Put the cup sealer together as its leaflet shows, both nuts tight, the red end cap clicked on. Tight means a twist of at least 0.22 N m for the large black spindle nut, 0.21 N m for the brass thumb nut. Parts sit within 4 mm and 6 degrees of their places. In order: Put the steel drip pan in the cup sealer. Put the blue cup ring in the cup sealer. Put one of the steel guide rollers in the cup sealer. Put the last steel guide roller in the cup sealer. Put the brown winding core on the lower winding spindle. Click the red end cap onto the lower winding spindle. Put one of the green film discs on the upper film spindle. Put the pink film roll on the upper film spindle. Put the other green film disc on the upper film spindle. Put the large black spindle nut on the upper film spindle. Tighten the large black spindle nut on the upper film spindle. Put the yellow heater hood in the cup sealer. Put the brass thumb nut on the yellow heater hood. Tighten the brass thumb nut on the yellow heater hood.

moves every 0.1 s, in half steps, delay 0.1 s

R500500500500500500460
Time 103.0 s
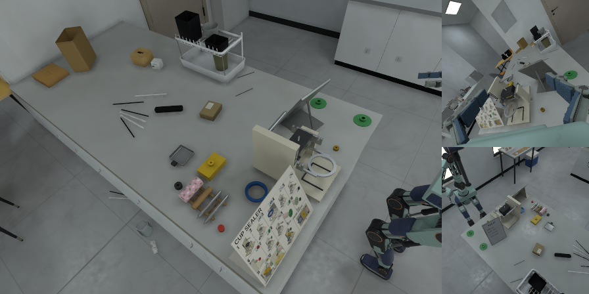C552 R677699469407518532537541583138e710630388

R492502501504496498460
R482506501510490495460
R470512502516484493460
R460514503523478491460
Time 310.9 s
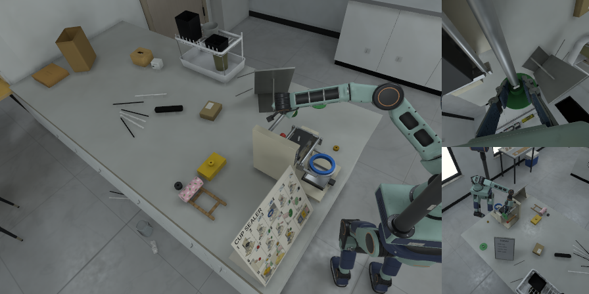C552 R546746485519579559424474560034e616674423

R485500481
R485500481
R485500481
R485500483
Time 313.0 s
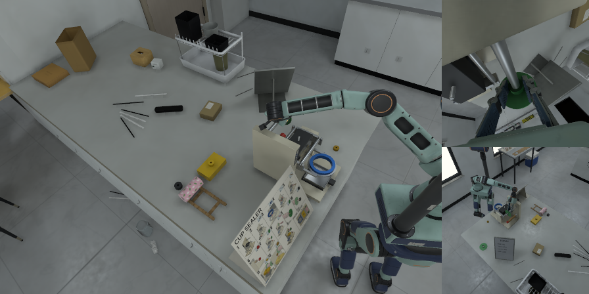C552 R537746474519579559424474560041e609676418

hold
hold
hold
hold
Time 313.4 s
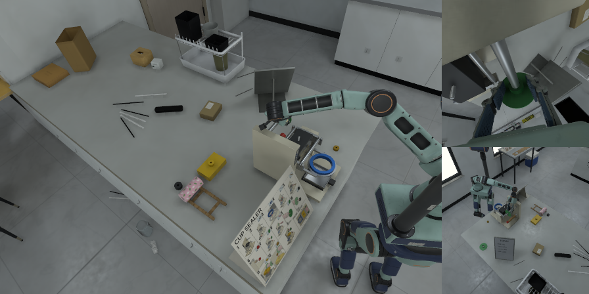C552 R537745474519579559424474560056e609676418

hold
R495478484
R492452469498500502500
R494434464494498506500
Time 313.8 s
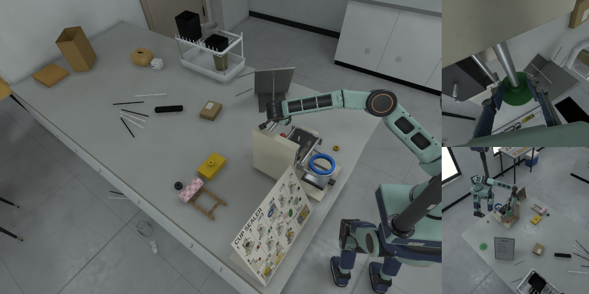C552 R536742471519579559424474560056e609675417

R502432470487498509500
R512452495481494515500
R523478519475492518476
R530492534471490522500
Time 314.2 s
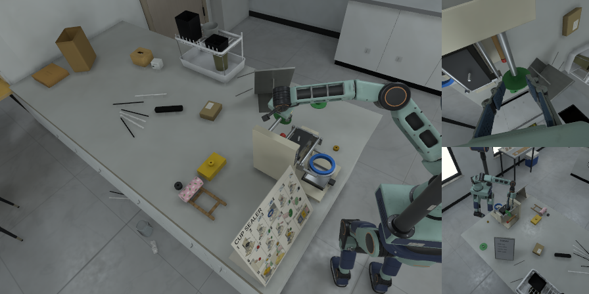C552 R537731467511585552425473560056e615668416

R530492534468490524500
R528490532469490522500
R528492532471490522500
R528494534471490522500
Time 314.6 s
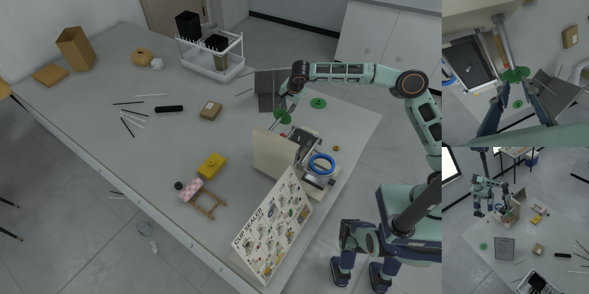C552 R544728475491595529424474560032e632665426

R528496534471490522500
R524508534471490522500
R520518531470490524500
R514530531470492524500
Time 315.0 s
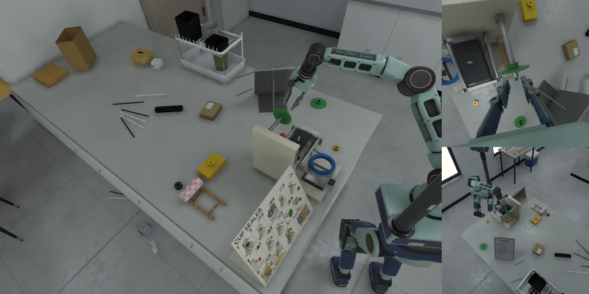C552 R549728482473596507424474560032e644671435

R512540531471492522500
R510546531471490522500
R508546529473490522500
R495546514477492519500
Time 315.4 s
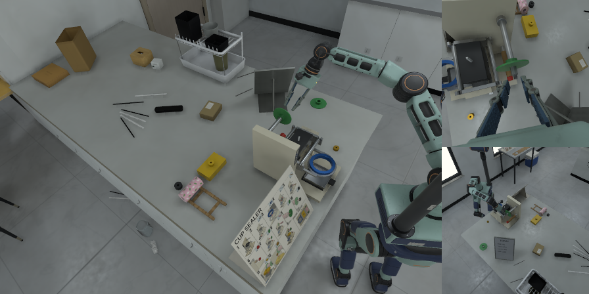C552 R552737489457589483425474560032e649686444

R480544495481494515500
R466532470490496507500
R459518455
R452506443
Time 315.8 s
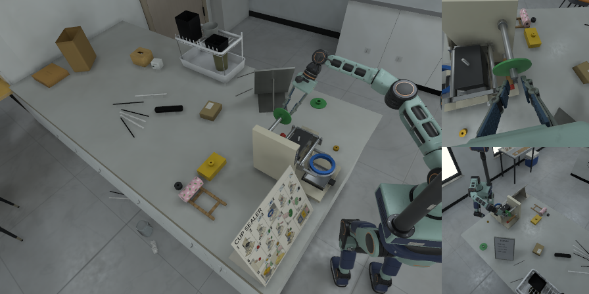C552 R547745486450582471424475560032e647697447

R452500441
R452498441
R452498441500500502500
R454500441
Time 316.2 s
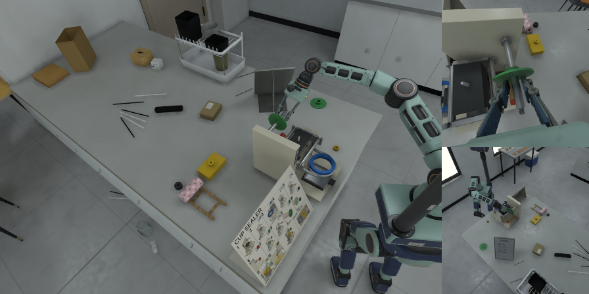C552 R536745473450582472424475560032e646695446

R455500443
R463498454
R472498466
R483500477
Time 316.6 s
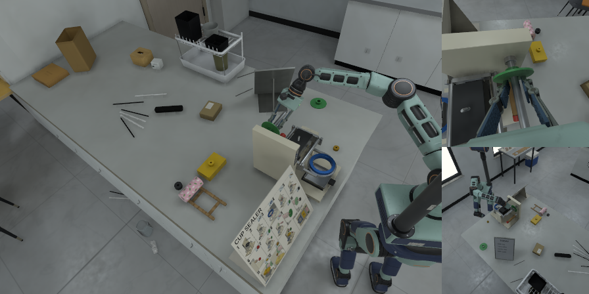C552 R527745462450582472424474560032e643693445

R489500483
R493500492
hold
hold
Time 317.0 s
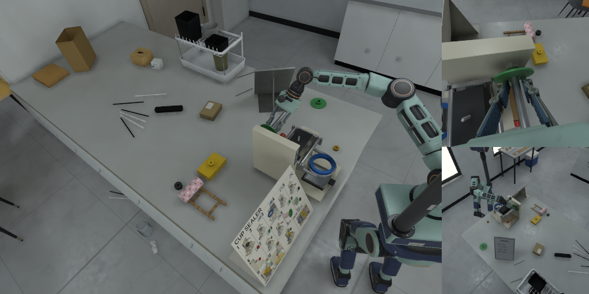C552 R525745459450582472424474560031e641692445

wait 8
R500502498
hold
hold
hold
R513490513
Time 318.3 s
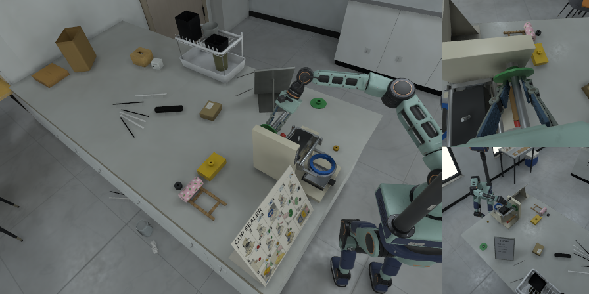C552 R525745459449581472425474560032e642692445

R528476530500502500500
R535460546500512502500
R531448552498520504540
R523442550498526506540
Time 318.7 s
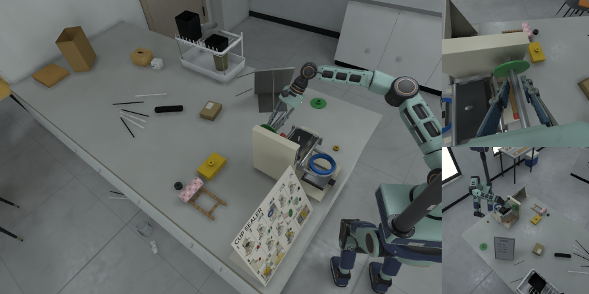C552 R530740465448581474427474563032e645690445

R515440549498532506540
R509440547500534506539
R507444545500534506500
R509448545498534506500
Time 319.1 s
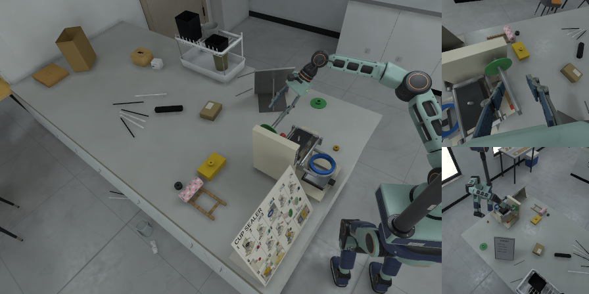C552 R534727475440578485444472578065e652684444

R511452543498534506500
R511454545498534506500
R509458543497534508500
R509464543499534508500
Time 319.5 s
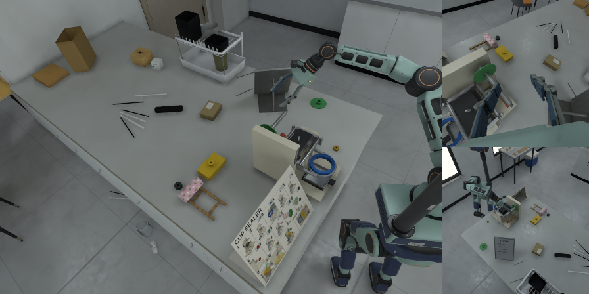C552 R536716485435576500468472590078e657677441

R512470539500534506500
R512476539498534506500
R512484537498534506500
R512490537500534506500
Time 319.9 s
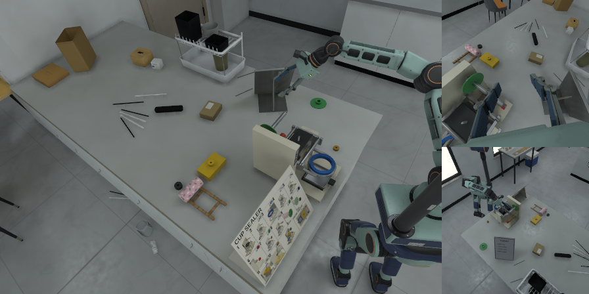C552 R538710494433572516493473596078e660670437

R510494533500530506500
R508500525500524504500e499474482
R505502516500516504500e497480484
R502500506500508502500
